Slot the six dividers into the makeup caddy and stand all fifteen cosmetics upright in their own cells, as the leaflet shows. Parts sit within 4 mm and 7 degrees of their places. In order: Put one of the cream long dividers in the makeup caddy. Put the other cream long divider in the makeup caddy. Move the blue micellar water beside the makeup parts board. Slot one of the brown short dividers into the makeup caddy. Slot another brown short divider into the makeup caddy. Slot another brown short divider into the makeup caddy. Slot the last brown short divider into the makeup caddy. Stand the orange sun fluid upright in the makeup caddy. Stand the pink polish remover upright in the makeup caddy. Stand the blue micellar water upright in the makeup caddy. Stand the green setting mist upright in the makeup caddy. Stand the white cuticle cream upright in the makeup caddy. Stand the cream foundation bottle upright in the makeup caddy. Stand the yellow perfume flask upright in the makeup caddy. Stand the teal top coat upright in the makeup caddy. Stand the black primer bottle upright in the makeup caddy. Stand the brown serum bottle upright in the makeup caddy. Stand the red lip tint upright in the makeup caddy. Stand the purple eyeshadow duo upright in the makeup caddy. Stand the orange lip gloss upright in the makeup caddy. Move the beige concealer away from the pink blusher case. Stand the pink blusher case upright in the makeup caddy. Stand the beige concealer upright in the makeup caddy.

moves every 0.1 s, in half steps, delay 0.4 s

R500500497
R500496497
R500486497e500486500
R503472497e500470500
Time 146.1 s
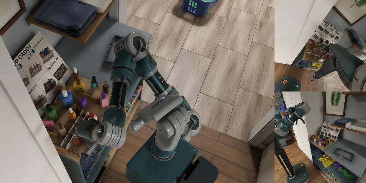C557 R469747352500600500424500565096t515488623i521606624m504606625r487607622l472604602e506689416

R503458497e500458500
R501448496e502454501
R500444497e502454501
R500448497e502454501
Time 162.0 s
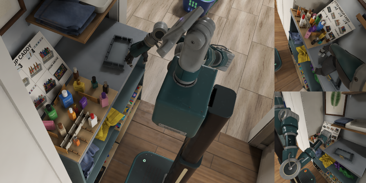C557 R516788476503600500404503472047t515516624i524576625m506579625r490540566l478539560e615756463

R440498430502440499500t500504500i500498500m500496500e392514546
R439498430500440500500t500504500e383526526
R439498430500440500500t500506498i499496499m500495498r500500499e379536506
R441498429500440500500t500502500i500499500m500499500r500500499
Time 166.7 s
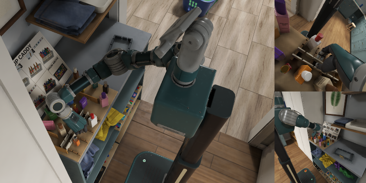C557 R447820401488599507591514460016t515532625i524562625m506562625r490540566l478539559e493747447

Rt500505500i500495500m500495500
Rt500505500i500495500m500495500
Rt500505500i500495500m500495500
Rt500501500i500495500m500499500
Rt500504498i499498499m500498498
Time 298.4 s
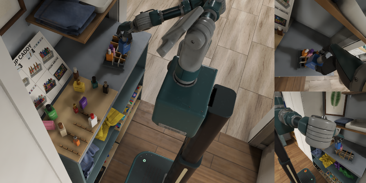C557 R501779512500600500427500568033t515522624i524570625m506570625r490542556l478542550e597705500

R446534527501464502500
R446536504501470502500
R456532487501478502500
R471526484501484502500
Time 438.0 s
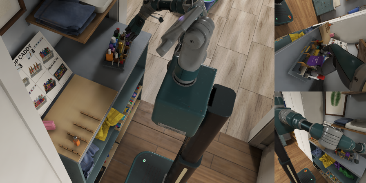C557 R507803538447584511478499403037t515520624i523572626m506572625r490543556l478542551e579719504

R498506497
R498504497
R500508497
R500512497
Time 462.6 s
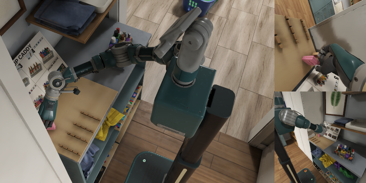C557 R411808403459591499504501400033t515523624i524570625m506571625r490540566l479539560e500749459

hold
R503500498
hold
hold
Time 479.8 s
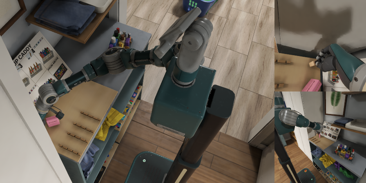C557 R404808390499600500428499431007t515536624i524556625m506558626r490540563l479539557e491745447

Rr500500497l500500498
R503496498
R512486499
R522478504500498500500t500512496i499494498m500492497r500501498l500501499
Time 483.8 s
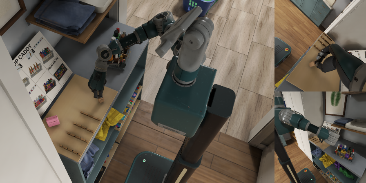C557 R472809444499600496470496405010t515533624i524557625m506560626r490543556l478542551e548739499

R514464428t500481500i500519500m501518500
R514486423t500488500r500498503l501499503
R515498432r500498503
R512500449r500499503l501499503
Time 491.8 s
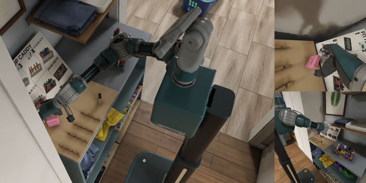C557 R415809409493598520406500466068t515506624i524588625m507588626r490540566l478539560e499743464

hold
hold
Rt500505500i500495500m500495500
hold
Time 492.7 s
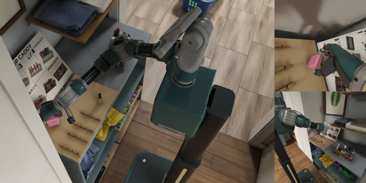C557 R415812409493598520406500466060t515510624i524584625m507584626r490540566l478539560e499744464

Rt501505500i499498500m500498499l500500499
Rt501511499i499496499m500496498r500500497l501500497
Rt501516498i500493499m500494498
Rr500500497l501501497
R500496497t501515498i499492499m499492499r500500497l501501497
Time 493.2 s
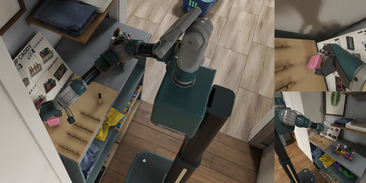C557 R415812409493598520406500466054t515511624i524580626m507580626r490540566l478539560e499744464

R500492497
R502486496r500500497l500500498
R503480498r500500497l500500498
R500478497
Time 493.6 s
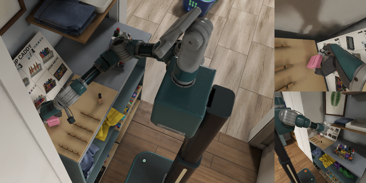C557 R415812409493598520406500466051t515513624i524579625m507579625r490540563l479539557e499744464

R500482497t500515498r500501497l500501498
hold
hold
Rr500501499l500501499
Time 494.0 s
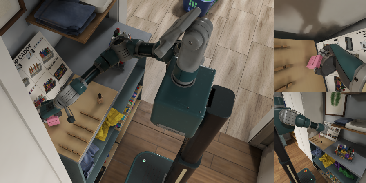C557 R415809409493598520406500466051t515513624i523579625m506579625r490540559l479540554e499743465

hold
R503490498
R504474499t500515498r499501499
R512452503500498500500
R526434508500496500500e507464537
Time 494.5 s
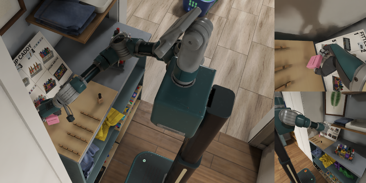C557 R415808409493598520406500466051t515513624i523579625m506579625r490541557l478541552e499743465

R547428518500492500500
R570432528500488500500
R590446539500484500500
R599460544500480500500
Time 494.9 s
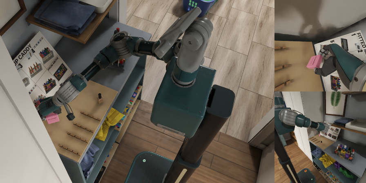C557 R416803409493598520406500465051t515513624i523579625m506579625r490542556l478541551e499741467

R604476548500478497500
R605486550500478497500e589468571
R603494554500478497500e598466567
R601498558502478499500e606464561
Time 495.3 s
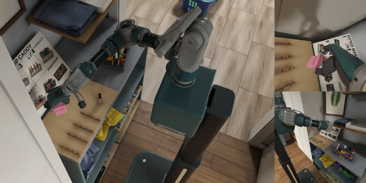C557 R429789415490598519409499458051t514514624i523579625m506579625r489542556l478541551e507734481

R597500563502478499500
R594500568500478500500
R590500573499478498500
R586500578499476498500
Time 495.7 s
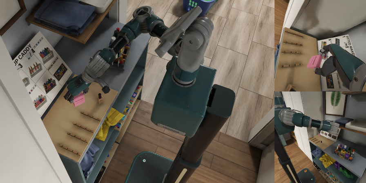C557 R450785426488598518417500444051t514514624i523579625m506579625r489542556l478541551e526728496

R578500584502476499500
R572500589502478499500
R564500595500478497500
R557500599499478498500
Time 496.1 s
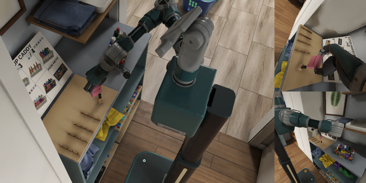C557 R470785441485598516427500432051t514514624i523579625m506579625r489542556l478541551e551720506

R551500601500476500500
R545500603500476500500
R539498605500476500500
R535498606500478500500
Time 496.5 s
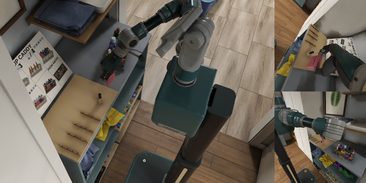C557 R485785459484598513439501421051t514514624i523579625m506579625r489542556l478541551e574710507

R530498606500478500500
R527498609502478499500
R524502611502478499500
R521512608502480499500
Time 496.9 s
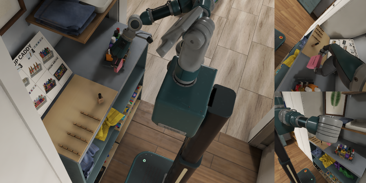C557 R494785481481598510453500412051t514514624i523579625m506579625r489542556l478541551e586706504

R519526598500482500500
R515542578502484499500t499515498m501492498r500501499e445520513
R509550553503490500500e448516510
R504546526503494500500
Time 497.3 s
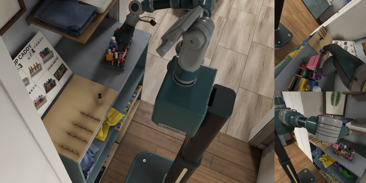C557 R500785505480598506467500406051t514514624i523579625m506579625r489542556l478541551e586706504

R505532506
R504514499
hold
Rt502515498
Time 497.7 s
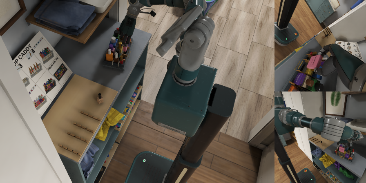C557 R503793522479598504478499403051t513514624i523579625m507579625r490543556l478541551e576710506

hold
hold
hold
hold
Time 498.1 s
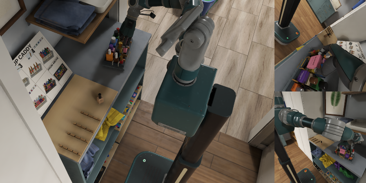C557 R503797524479598504479500402051t513514624i523579625m507579625r490543556l478541551e574711507

hold
R500502500500506500500
R499506506500510500500
R499508506
R500504500
hold
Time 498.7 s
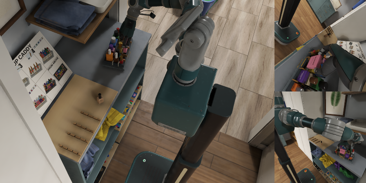C557 R503798524479598504479500402051t514513624i523579625m507579625r490543556l478541551e574711507

hold
hold
hold
R500498497
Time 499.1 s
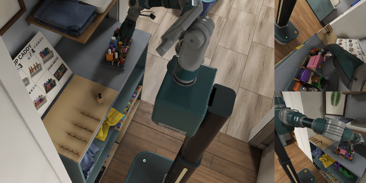C557 R503799525480598505475500403051t514513624i523579625m507579625r490543556l478541551e573712507

hold
Rt502515498
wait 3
R500500497
R500504497
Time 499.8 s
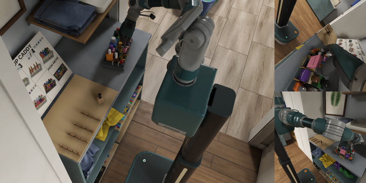C557 R503799525479598505475500403051t514513624i523579625m507579625r490543556l478541551e573712507

R500508497
R502510496
R502510496
R502508496
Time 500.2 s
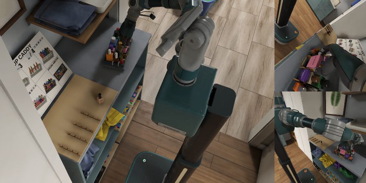C557 R503800525479598505475500403051t515513624i523579625m507579625r490543556l478541551e573712507

R500504497
R499504498
R498504497
R498504497
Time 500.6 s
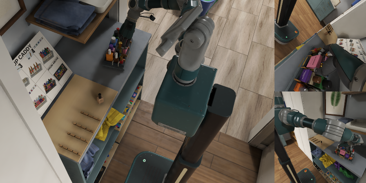C557 R503802525480598505475500403051t515513624i523579625m507579625r490543556l478541551e572713507

R499504498
R500508497
R500512497
R502516496
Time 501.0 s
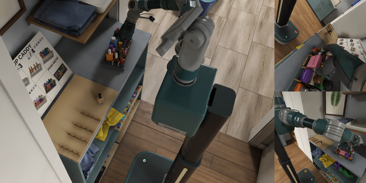C557 R502803525480598505475500403051t515513624i523579625m507579625r490543556l478541551e571714507

R502516496
hold
R503504498
R503504498
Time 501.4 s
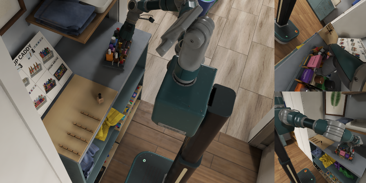C557 R502806525480598505475500403051t515513624i523579625m507579625r490543556l478541551e570714507

hold
Rt501511499i500494500m499494499
Rt501504500i500498500m500498500
Rt500499500i500501500m500501500
R503500498i500501500
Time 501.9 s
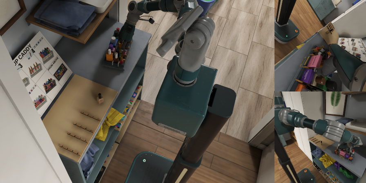C557 R502807525479598506474500403051t514513624i523579625m507579625r490543556l478541551e569715507

R502498496t500498500i500502500m500502500
R501482494t500497500i500502500m500502500
R498464487500502500500t501495500i500504500m500504500
R490450465499504498500r500499502l500500502
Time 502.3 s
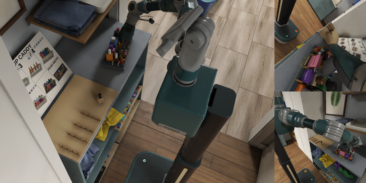C557 R502807525480598506475500403054t514513624i524581625m507581626r490543556l478541551e569715507

R481448442498508497500t501498500r500498504
R470460418498512494500l501498505
R464478403498514494500r500499506l500499503
R460490393497516492500l501497504
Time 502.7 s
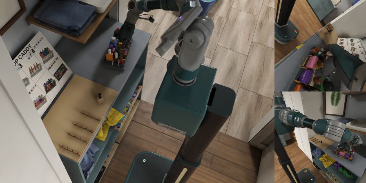C557 R502803524480598506474500404060t514509624i524584625m507584626r490543556l478541551e571714507

R460496393497516492500l501498503
R460498393497516492500r500500502l501499503e481498504
R462500394495516494500r500500502
R462498394495516494500r500500502
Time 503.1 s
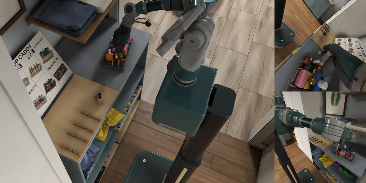C557 R495796507484599506465500406062t515508624i524585625m507585625r490541561l478540556e576710506

R464500393495516494500l500501501
R461498392495516494500
R461498392495516494500e445504503
R462498394495518494500
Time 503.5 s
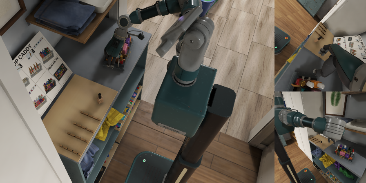C557 R487796485491599505455500411062t515508624i524585625m507585625r490541565l479539559e572710507

R462502397495516494500
R469514406496514495500
R475526424496512495500
R486532451498508497500
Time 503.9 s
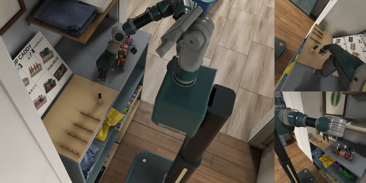C557 R478796460497600503443501418062t515508624i524585625m507585625r490541566l478539559e559712507

R495532476
R501522492498502501500
R502508496
hold
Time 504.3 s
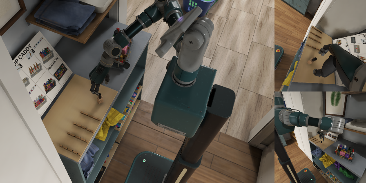C557 R473800446501600501437501422062t515508624i524585625m507585625r490541566l478539560e548715506

hold
hold
hold
hold
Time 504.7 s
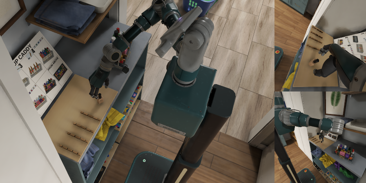C557 R472804444501600500436500423062t515508624i524585625m507585625r490541566l478539560e545718505

R500500497t500507500i500494500m499494500
R500502497t500512500i500489500m499489500
Rt500513500i500488500m500488500
R502502496t500511500i500488500m500488500
R499502496502496499500t500509500i500493500m500495500e492496499
R497504492500492500500t500507500i500495500m500494500e489498498
R494506492501488502500t500502500i500496500m500496500e485502496
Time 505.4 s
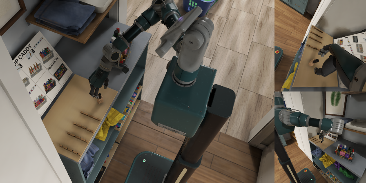C557 R472804444500600500436500423047t515516624i524578625m506578626r490541566l478539560e545718505

R494512492501488502500t500502500
R498520494t501507498i499495499m500495498r500500499l500500499
R500526497t500501500i500499500m500499500r500499500l501500500
R502518496t500505499i500497499m500497499
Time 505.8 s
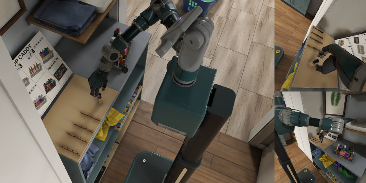C557 R471805444500600500440500420026t515527624i524568625m506568626r490541566l478539560e542718504

Rt501511497i499494498m500494498r500500498l501500498
Rt500498501i500501500m500501500r500500501l500500501
Rr500500501l500500501
Rt499492503i501505502m500505502
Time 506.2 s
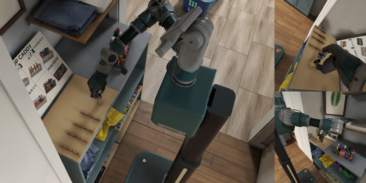C557 R471809443500600500443500418020t515530624i524564625m506565625r490540566l479539559e541720504

Rt499499501i500500501m500499501
Rt500506500i500496500m500496500
Rt500508500i500494500m500495500
Rt500507500i500494500m500495500
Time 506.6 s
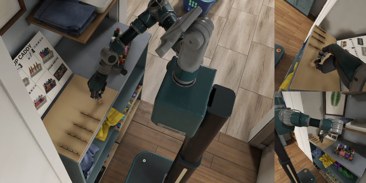C557 R471809443500600500443500418020t515529624i523564625m506565625r490540566l479539560e541720504

Rt500506500i500495500m500495500
Rt500502500i500494500m500495500
Rt500505498i500497499m500498499
Rt501512496i499495498m500496498r500500498l500500498
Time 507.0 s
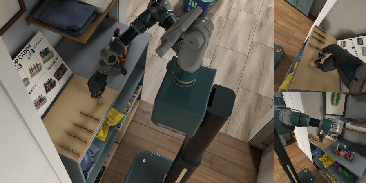C557 R471809443500600500443500418013t515534625i524561626m506561625r490540566l479539560e541720504

Rt502519493i498494497m499494496r500500497
Rt502519493i498492497m499492496l501500497
Ri498491497r500500497
Rr500500497l501501497
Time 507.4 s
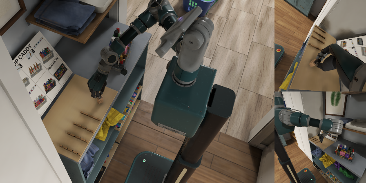C557 R471809443500600500443500418009t515534625i524558626m506559626r490540566l479539560e541720504

R502496496m500492496
R500490497r500500497l500500498
R500484497i498490496r500500497l500500498
R500480497
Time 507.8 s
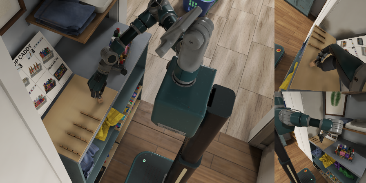C557 R471809443500600500443500418006t515537624i524558626m506559625r490540563l479539557e541720504

R502480496t501517494r500501497l500501498
R502486496
hold
Rr500501499l500501498
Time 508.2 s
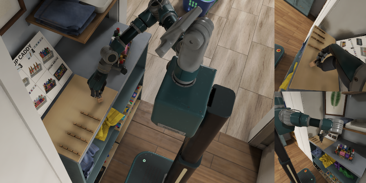C557 R471807443500600500443500418006t515537624i524558626m506558625r490540559l479540554e541719504

R500498497
R500496497
R503484498m500492497r499502499
R504466499502502499500
R510444503500508500500
